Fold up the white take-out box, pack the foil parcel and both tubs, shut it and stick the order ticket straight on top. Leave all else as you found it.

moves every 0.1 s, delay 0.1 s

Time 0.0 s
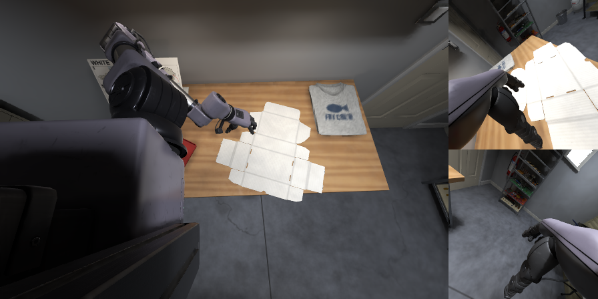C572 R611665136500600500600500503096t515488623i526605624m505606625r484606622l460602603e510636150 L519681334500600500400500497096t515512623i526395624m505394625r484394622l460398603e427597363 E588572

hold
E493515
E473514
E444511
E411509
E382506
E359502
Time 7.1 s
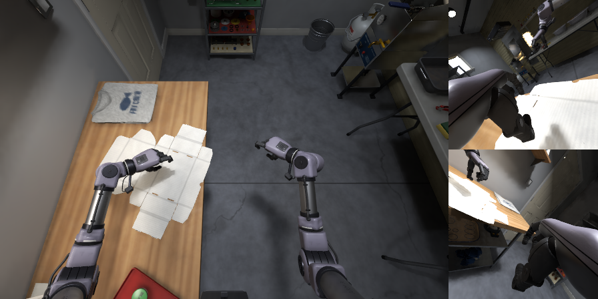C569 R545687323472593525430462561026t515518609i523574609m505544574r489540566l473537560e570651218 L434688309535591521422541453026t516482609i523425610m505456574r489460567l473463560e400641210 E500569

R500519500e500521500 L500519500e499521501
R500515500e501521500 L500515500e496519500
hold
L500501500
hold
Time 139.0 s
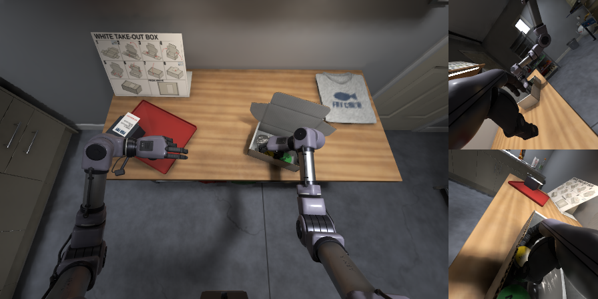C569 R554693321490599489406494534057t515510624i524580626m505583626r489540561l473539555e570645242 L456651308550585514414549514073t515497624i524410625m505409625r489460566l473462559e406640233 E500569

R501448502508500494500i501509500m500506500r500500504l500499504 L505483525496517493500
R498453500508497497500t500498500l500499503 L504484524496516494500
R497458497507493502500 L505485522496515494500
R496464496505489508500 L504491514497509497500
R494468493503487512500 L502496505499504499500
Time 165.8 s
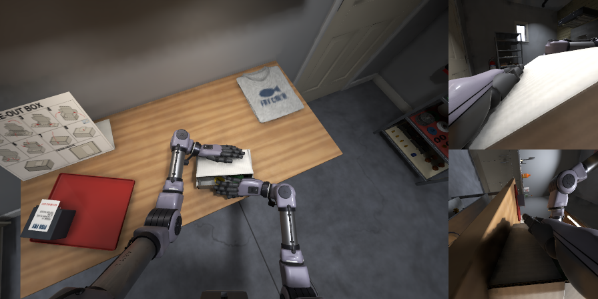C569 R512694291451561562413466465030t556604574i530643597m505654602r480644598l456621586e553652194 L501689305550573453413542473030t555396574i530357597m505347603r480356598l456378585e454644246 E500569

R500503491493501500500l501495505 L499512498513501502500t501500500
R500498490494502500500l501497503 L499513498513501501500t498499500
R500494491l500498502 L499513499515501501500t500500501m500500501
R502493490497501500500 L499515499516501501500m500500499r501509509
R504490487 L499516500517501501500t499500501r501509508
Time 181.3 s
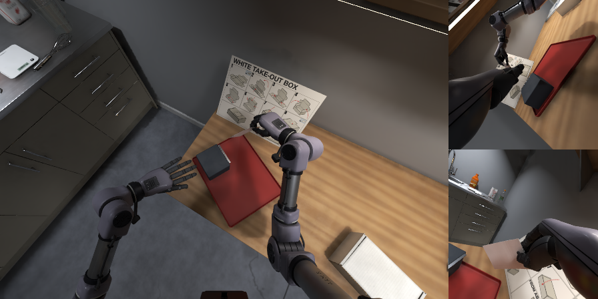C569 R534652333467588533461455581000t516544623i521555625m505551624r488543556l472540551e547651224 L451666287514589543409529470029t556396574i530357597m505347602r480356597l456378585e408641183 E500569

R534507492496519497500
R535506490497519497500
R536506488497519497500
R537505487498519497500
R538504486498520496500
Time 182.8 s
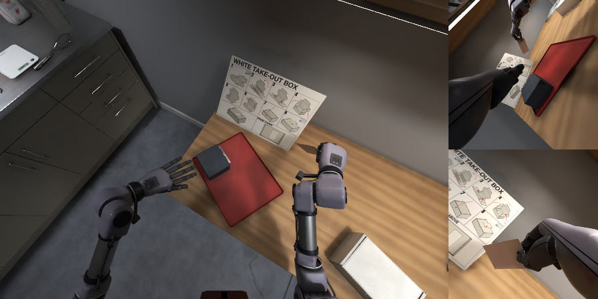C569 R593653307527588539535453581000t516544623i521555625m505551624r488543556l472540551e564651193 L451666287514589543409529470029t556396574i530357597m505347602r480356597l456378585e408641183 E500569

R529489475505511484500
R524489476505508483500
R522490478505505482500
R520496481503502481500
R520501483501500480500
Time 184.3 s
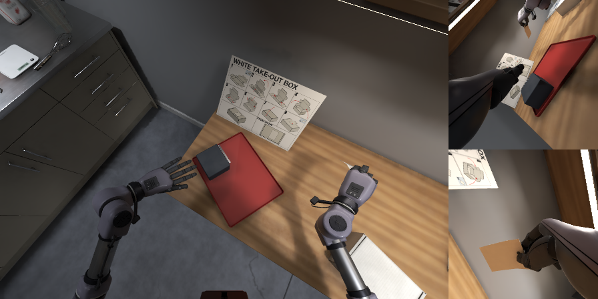C569 R618647287576551540510430571000t516543623i521555625m505551624r488543556l472540551e597633171 L451666287514589543409529470029t556396574i530357597m505347602r480356597l456378585e408641183 E500569

B479498478
B463497462
B450496450
B442496441
B439496438
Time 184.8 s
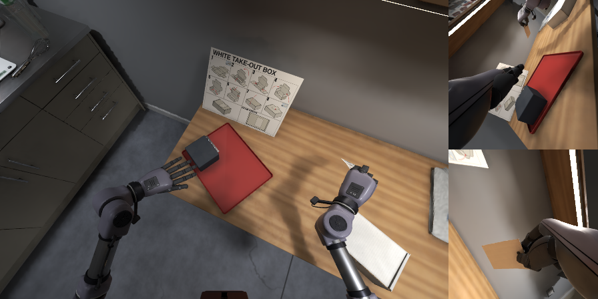C569 R618647287576551540510430571000t516543623i521555625m505551624r488543556l472540551e597633176 L451666287514589543409529470029t556396574i530357597m505347602r480356597l456378585e408641184 E500569

B442496440
B448496447
B458497457
B473498472
B489500488
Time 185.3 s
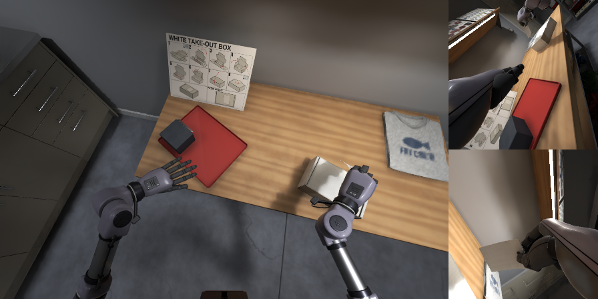C569 R618647286576551540510430571000t516543623i521555625m505551624r488543556l472540551e597633171 L451666287514589543409529470029t556396574i530357597m505347602r480356597l456378585e408641183 E500569

hold
hold
hold
hold
hold
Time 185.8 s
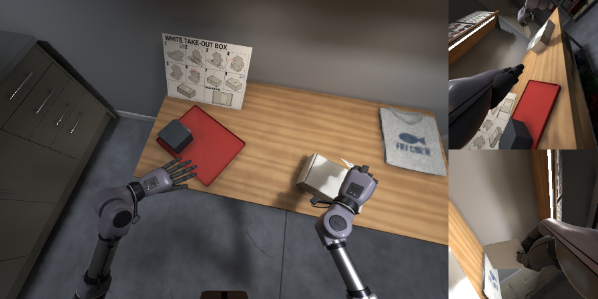C569 R618647287576551540510430571000t516543623i521555625m505551624r488543556l472540551e597633171 L451666287514589543409529470029t556396574i530357597m505347602r480356597l456378585e408641183 E500569

hold
R501516499500501500500
R502531498501502501500
R501537497501502501500
R500531497t501517493i499490496m500491495
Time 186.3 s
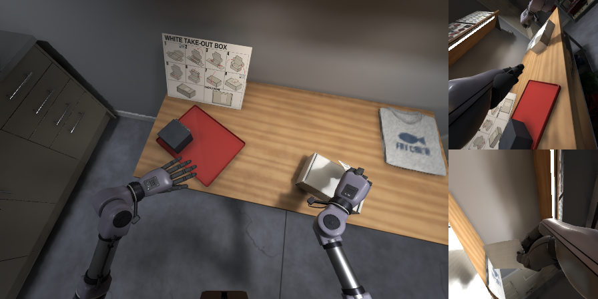C569 R618655286576551539512430570000t516543623i521555625m505551624r488543556l472540551e594635171 L451666287514589543409529470029t556396574i530357597m505347602r480356597l456378585e408641183 E500569

R497525492t502519491i499488495m500489494
R493520488t502522489i499487494m500488493
R491520485t501515494i499491496m500491495
R492521486t501514494m500492495
R493522489
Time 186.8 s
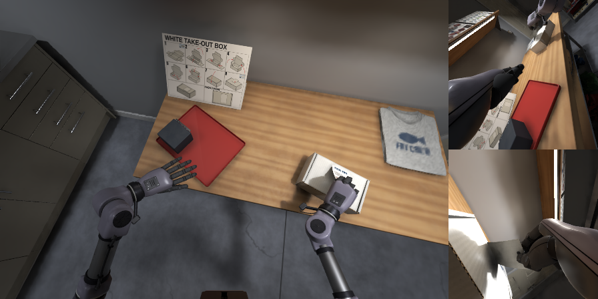C569 R615668280577551539512429570000t516543623i521555625m505551624r488543556l472540551e586637168 L451666287514589543409529470029t556396574i530357597m505347602r480356597l456378585e408641183 E500569

R494521491
R497513495
R499505498
hold
hold
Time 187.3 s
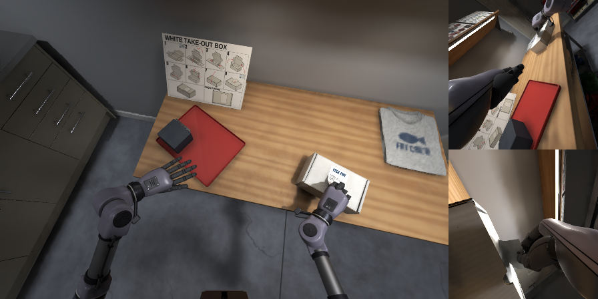C569 R614674278577551539512429570000t516543623i521555624m505551624r488543556l472540551e583637167 L451666287514589543409529470029t556396574i530357597m505347602r480356597l456378585e408641183 E500569

hold
hold
hold
R500499501
hold
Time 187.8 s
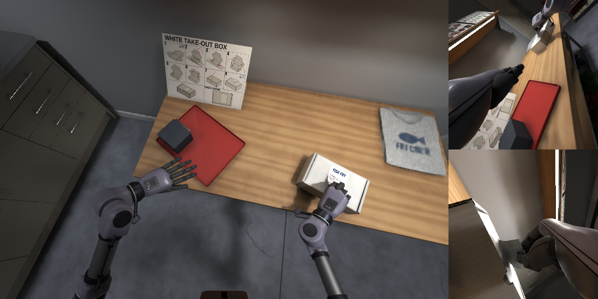C569 R614674278576551539512430570000t516543623i521555624m505551624r488543556l472540551e583637167 L451666287514589543409529470029t556396574i530357597m505347602r480356597l456378585e408641183 E500569

hold
hold
R501500502494501504500t500507497i500496498m500496498
R502499504489501507500t500501500i500499500m500499500
R502499505486500509500t500499500i500501500m500501500
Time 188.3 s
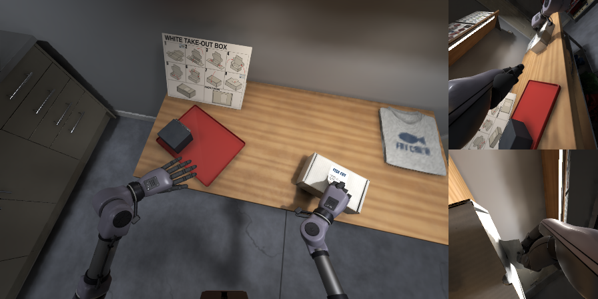C569 R614674278575556535515434574000t515542623i521555624m505551624r488543556l472540551e583637167 L451666287514589543409529470029t556396574i530357597m505347602r480356597l456378585e408641183 E500569

R502499504486500509500
R501500504485500509500t500499500i500501500m500501500
R501501505485500508500t500499500i500501500m500502500
R502501506486500508500t500494500i500505500m500505500
R502502506486500509500t500488500i501509500m500511500r500498504l500499504
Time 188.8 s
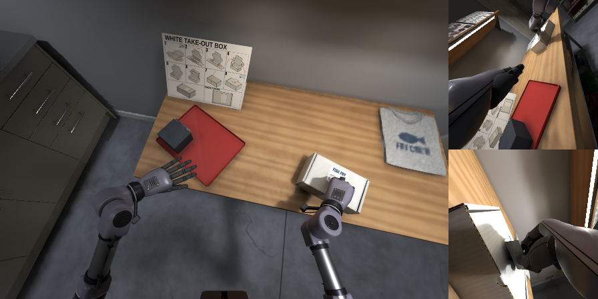C569 R615675280564574519523458588000t515540624i521557625m505553624r488543556l472540551e582639169 L451666287514589543409529470029t556396574i530357597m505347602r480356597l456378585e408641183 E500569

R502502506485500509500t500483500i501512501m500513501r500499505l501498506
R502503506485500509500t500480500i501513501m500514501r500499505l501498507
R502504505485500509500t499478499i501513501m500513501r500499505
R503504505485500509500t499479498i501512500m500512500r500499505l500500503
R502504505485500509500t499480498i501512500m500512500r500499504
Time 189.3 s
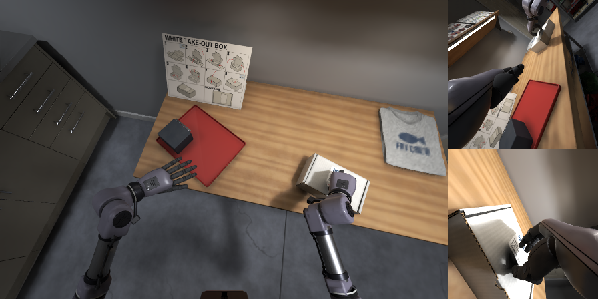C569 R615677282551586498528486595044t516515623i523575626m505573625r489541563l473538558e585642178 L451666287514589543409529470029t556396574i530357597m505347602r480356597l456378585e408641183 E500569

R502505505486500508500t499481498i501511500m500511500l500500501
R500507502491500505500t500484498i501511500m500511500
R499510497t500487498i501514500m500510500
R498511494t500499501i502518499
R498511493t500509503i502520499
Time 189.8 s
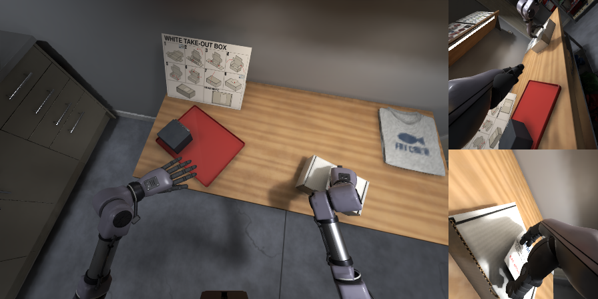C569 R615678283544589486528502596081t515491621i524583626m505590625r489540566l473538559e589643186 L451667287514589543409529470029t556396574i530357597m505347602r480356597l456378585e408641183 E500569

R498511494t500511503i502520498
R498511494t500507502i502520498
R499510495i502520497
R499510495i502519497
R499510496i502518497
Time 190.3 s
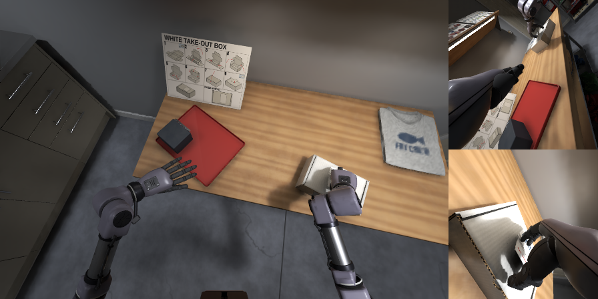C569 R615678281544589487528501596076t515502624i525592625m505591625r489540566l473538559e590642184 L451667287514589543409529470029t556396574i530357597m505347602r480356597l456378585e408641183 E500569

R499510496i502517497
R499510496
R499509496i501511497
R499508496i501506498
R499506498i500502499
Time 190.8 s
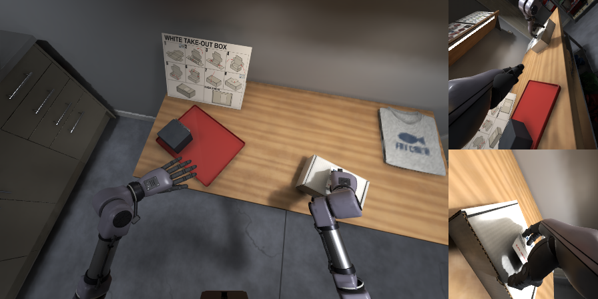C569 R615679280543589487528501596082t515502624i526606623m505591625r489540566l473538559e590642182 L451666287514589543409529470029t556396574i530357597m505347602r480356597l456378585e408641183 E500569

R500497500i500498500
R503489504498500500500i499495501
R510490515504500497500i499491501
R516498523509500494500i499489502
R511511517507500495500i499491501
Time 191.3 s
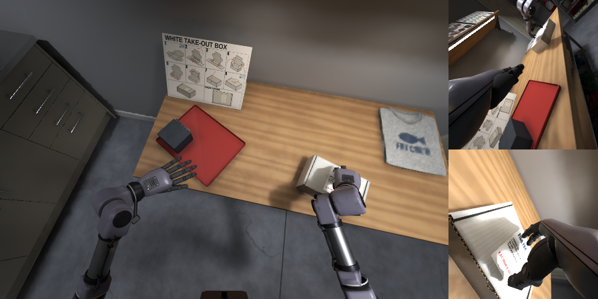C569 R618676285547588491528495596078t515502624i525598624m505591625r489540566l473538559e593641185 L451666287514589543409529470029t556396574i530357597m505347602r480356597l456378585e408641183 E500569

R504517507i499494501
R500513500
R500505498
R500494497500500500500
R499480495501500500500i500499500
